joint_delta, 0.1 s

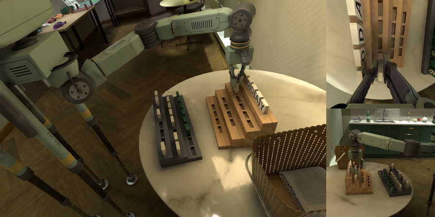R joints -38 100 88 70 81 96 62, 846 23 899, -1 0 -100, -100 8 1, 11. Torso joints 619. Base. Camera 596 -577 1346, -9 75 -65, 98 -6 -19

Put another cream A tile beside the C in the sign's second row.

R496499500509502495494489 B500500500
